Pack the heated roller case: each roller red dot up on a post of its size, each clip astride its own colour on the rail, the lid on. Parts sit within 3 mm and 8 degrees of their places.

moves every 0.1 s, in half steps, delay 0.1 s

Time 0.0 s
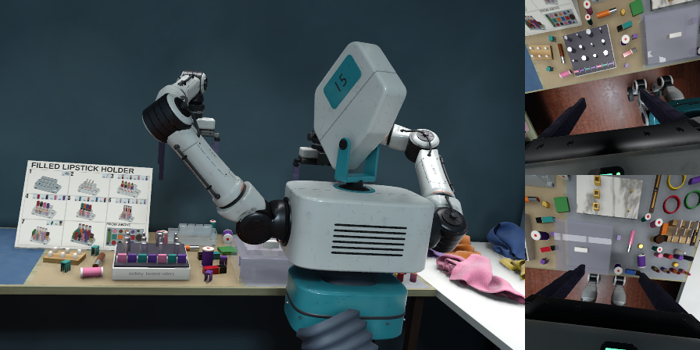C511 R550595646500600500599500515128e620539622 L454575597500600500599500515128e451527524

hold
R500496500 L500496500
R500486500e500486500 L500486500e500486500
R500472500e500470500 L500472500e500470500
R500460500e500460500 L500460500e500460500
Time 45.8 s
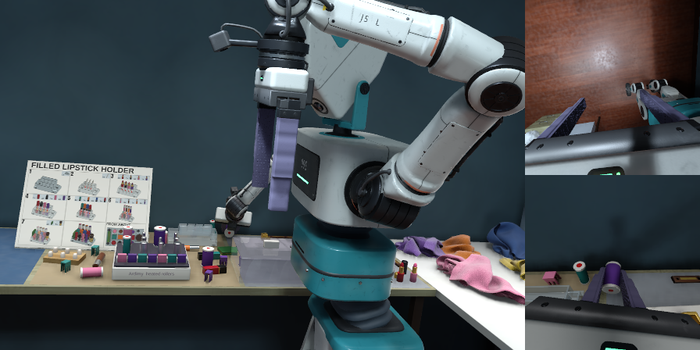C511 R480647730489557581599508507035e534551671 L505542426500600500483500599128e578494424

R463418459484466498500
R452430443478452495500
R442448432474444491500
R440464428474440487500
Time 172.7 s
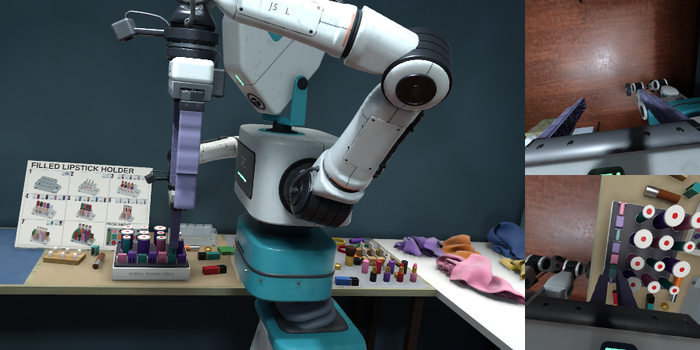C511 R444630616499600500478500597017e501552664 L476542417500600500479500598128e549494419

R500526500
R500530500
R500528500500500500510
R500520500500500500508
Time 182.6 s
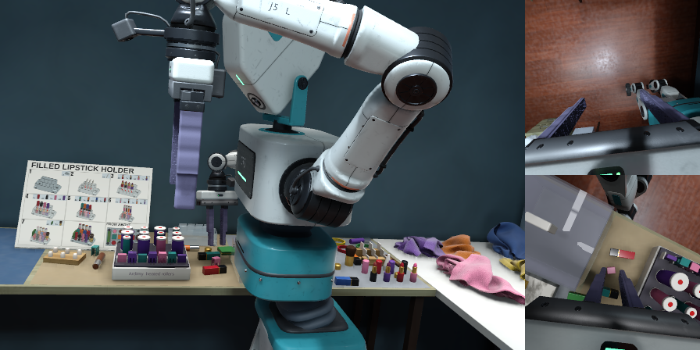C511 R475636646507598481409498458030e544555654 L476543417500600500479500598128e549494419

R500478502508562500500
R500486500508560498500e524500485
R500496500508560498500
R500512500508562498500
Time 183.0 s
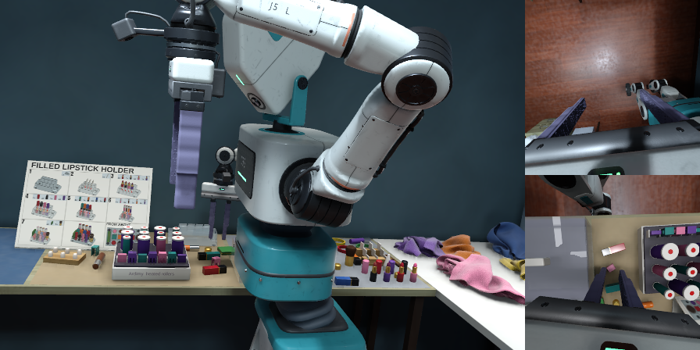C511 R474631646498599486400499504030e550555649 L476542417500600500479500598128e549494419

R502526500508562496500e498472502
R502532500508560496500e484448512
R502534500508558494500e475452517
R502530500506550496500e474468515
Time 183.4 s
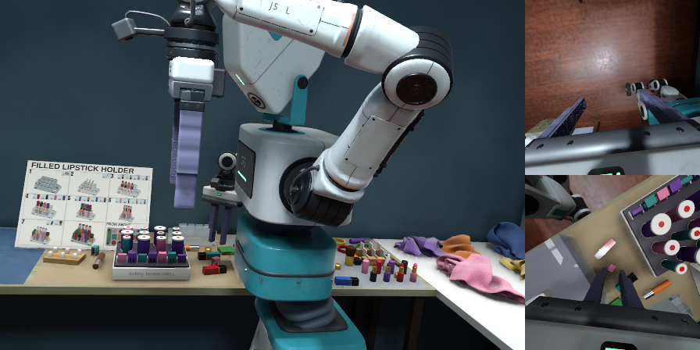C511 R475636646496600495413499549030e550549650 L476542417500600500479500598128e549494419

R502524500504538496500e484486512
R502516500502526498500
R502508502500514498500
R500502500500506498500
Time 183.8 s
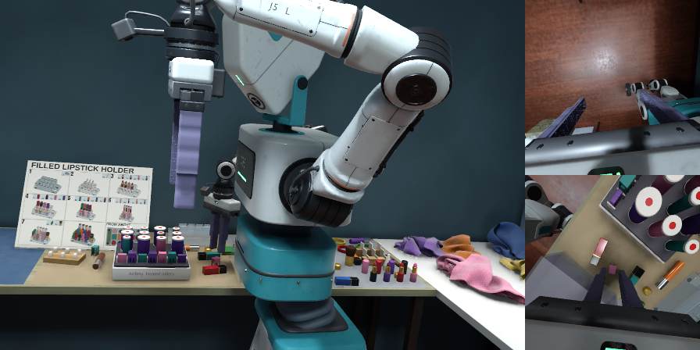C511 R475641646498600499432499573030e546545652 L476543417500600500479500598128e549494419

hold
hold
hold
hold
R500518500500496500500
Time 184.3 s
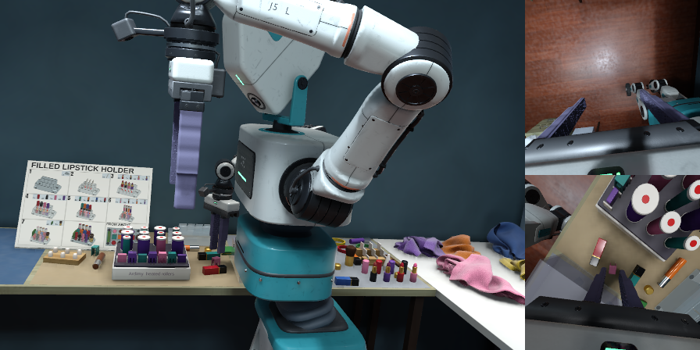C511 R475642646499600499434500575030e545545653 L476542417500600500479500598128e549494419

R500534502502492498500
R500534502502494498500
R500526500500498500470
R500516500
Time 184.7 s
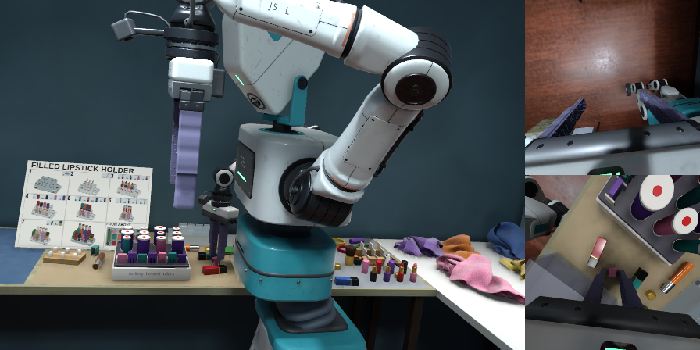C511 R475648647500600500431500572030e542546655 L476542417500600500479500598128e549494419

R500508500
Re504508498
hold
hold
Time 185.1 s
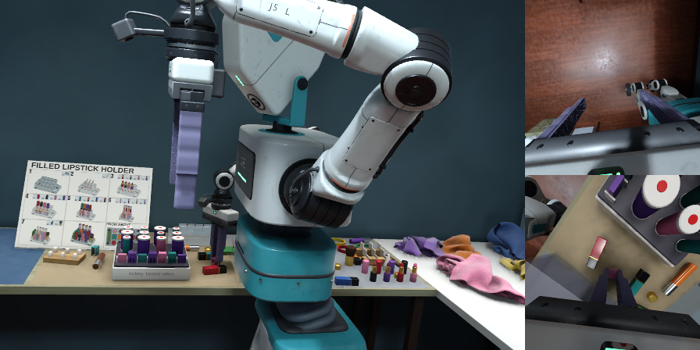C511 R475649647500600500431500572017e542547655 L476543417500600500479500598128e549494419

hold
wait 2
R498476500
R494448498
R480424487500504500500e506486496
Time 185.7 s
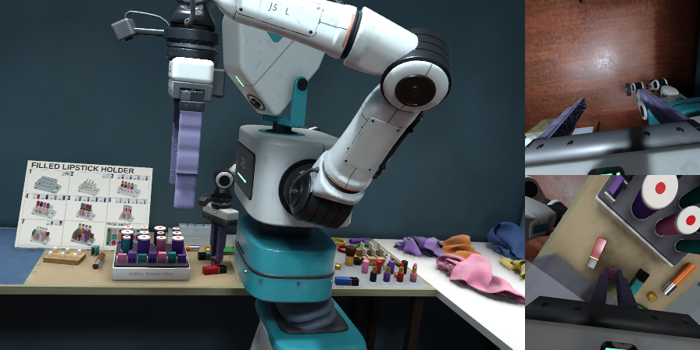C511 R475647647499600500431500572017e542547654 L476542417500600500479500598128e549495419

R461412475500510500500e486496508
R439416464500514500500e453504525
R423422458500518498500e425514538
R417426452498520498500e405516539
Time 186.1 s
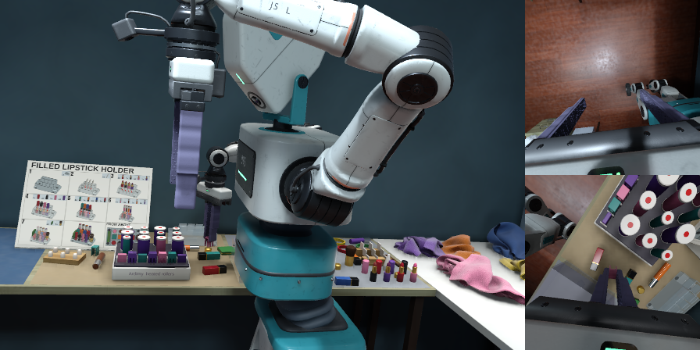C511 R467629642499600500436499577017e539545656 L476542417500600500479500598128e549494419

R413432450498520500500e395516535
R406452445498522502500
R398476441500524500500
R394490439500524500500
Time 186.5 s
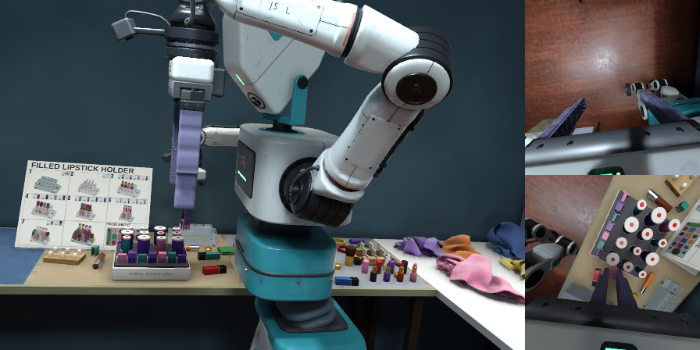C511 R447615631499600500449500586017e516548664 L476542417500600500479500598128e549494419

R394498439498524502500
R398514441498524502500
R404530445500522502500
R419544454500518504500
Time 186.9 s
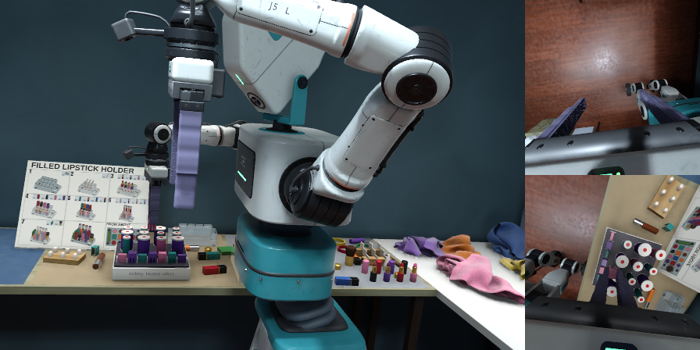C511 R424615617500600499466501594017e485550662 L476542417500600500479500598128e549494419

R437550464500514504500
R457538479500510502500
R474526487500506502500
R488520496
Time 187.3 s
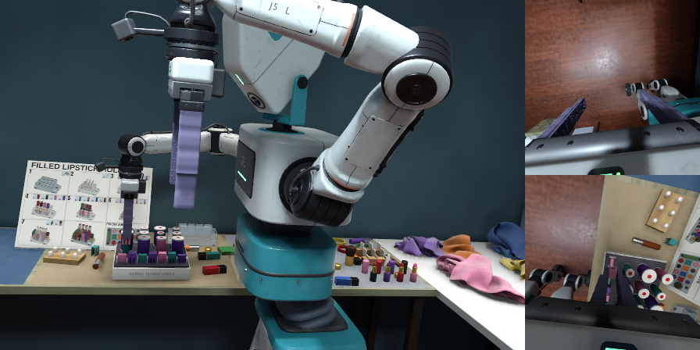C511 R410624608499600499477501597017e469553656 L476542417500600500479500598128e549494419

R498518500
R500512500
hold
hold
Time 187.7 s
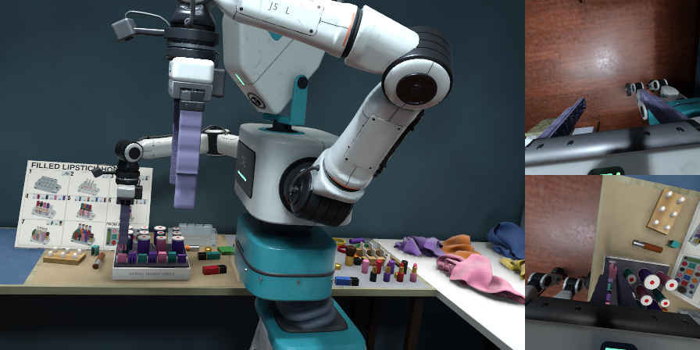C511 R409628608498600499478500597017e468554655 L476542417500600500479500598128e549494419

hold
hold
R502508498500500498500
R502518498502500498500
R502526498502500498500
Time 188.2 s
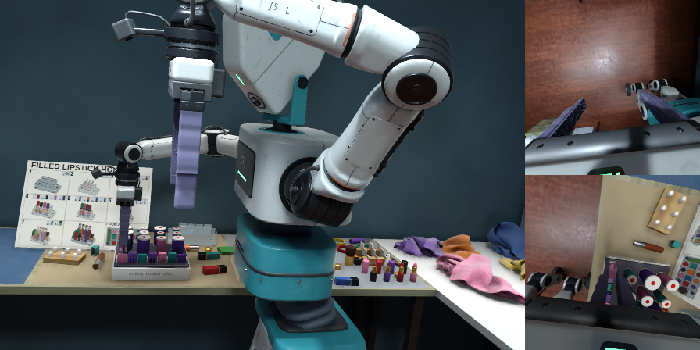C511 R409629607499600499478500597017e468554655 L476542417500600500479500598128e549494419

R500530500
R500530500
R500528500500500500510
R500520500500500500508
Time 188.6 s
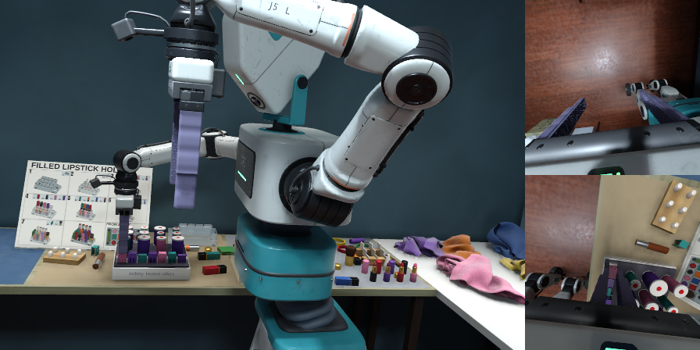C511 R409636607500600500478500597017e466556654 L476542417500600500479500598128e549494419

R500512500
hold
hold
hold
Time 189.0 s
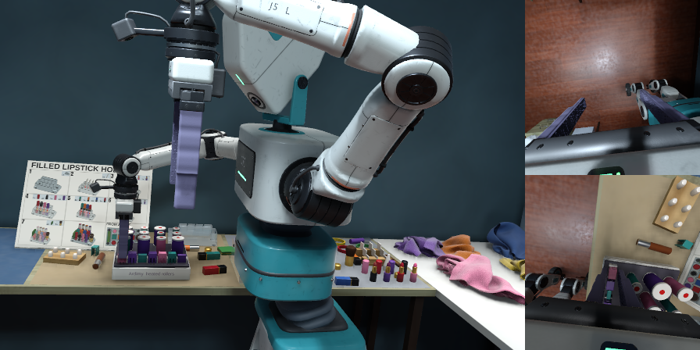C511 R409638607500600500478500597025e466557654 L476542417500600500479500598128e549494419

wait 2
R500474500
R500448502498498500500e506478506
R494428510500490500500e508476506
R481422523500480500500
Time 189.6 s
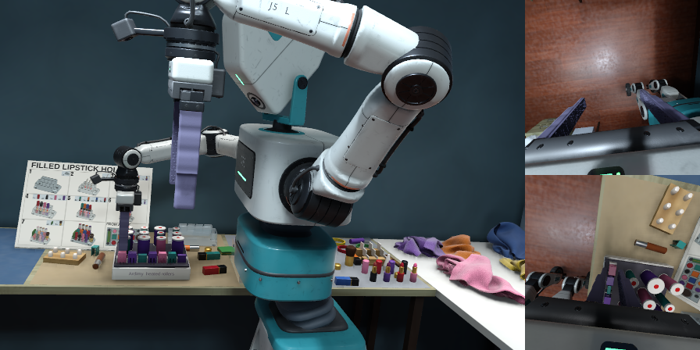C511 R409630608500600500476500597025e467554655 L476543417500600500479500598128e549494419

R465452543500462500500
R452490561500446500503
R446512566502440500500
R444518568502438502500
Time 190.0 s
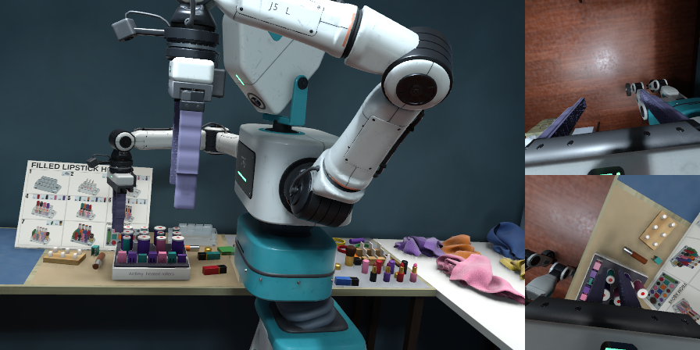C511 R400622618500600499446501584025e467552655 L476542417500600500479500598128e549494419

R444526568502438502500
R444536568502438502500
R442546568502440502500
R444552566502440502500
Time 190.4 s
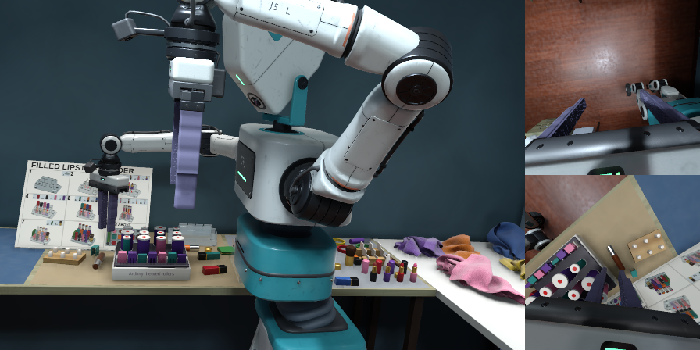C511 R388629633500600499414500550028e462554652 L476542417500600500479500598128e549494419

R450552559502446504500
R461548551502456504500
R471536535502470502500
R481524521502482502500
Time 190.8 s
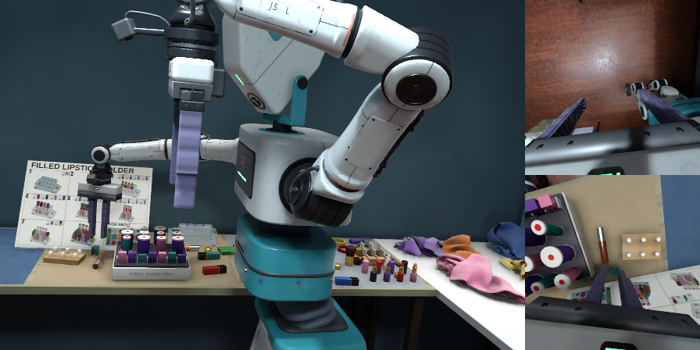C511 R378639645499600499401499515028e454559645 L476542417500600500479500598128e549494419

R492512510502490502500
R496504504
hold
hold
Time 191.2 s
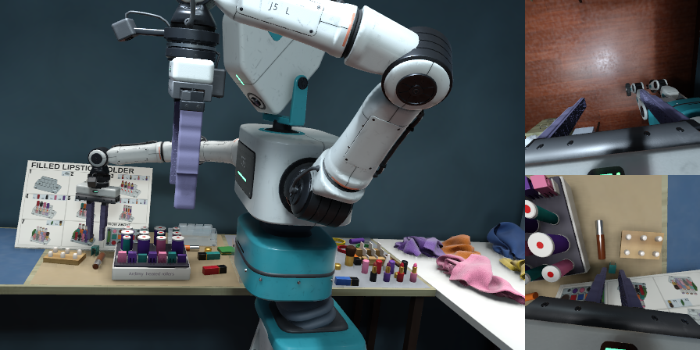C511 R376641647498600499400499509028e451561642 L476542417500600500479500598128e549494419

hold
hold
R502518500502500498500
R502534500502500496500
R500536500e488508486
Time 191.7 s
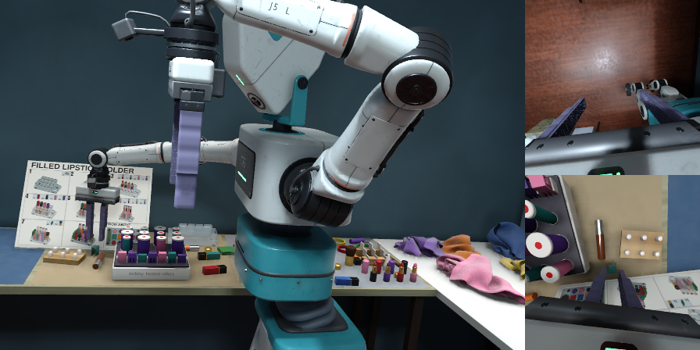C511 R376643647499600500400499509028e451561642 L476542417500600500479500598128e549494419

R498528500500500500472
R498516500
R500508500
R500504500
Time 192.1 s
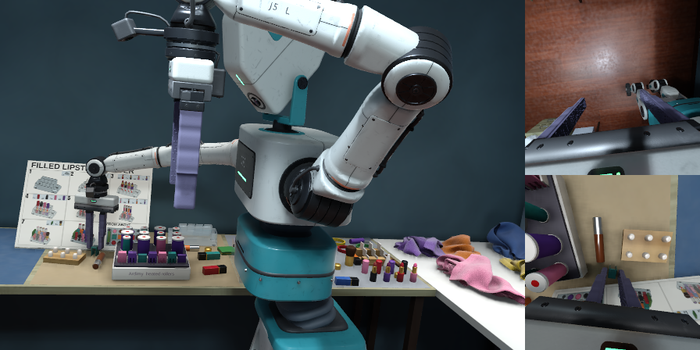C511 R376649647500600500400500509017e448563639 L476542417500600500479500598128e549494419

hold
hold
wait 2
R502478500500500502500
R506448496500502502500
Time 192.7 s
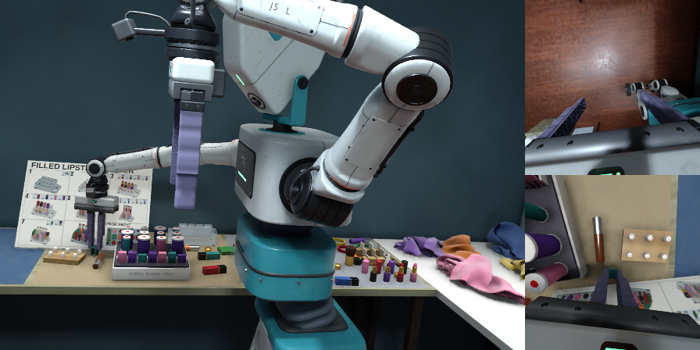C511 R376649647500600500400500509017e449563639 L476543417500600500479500598128e549494419

R520422485500516502500
R539412471500530500500
R559412456498544498500
R572420446496554498500
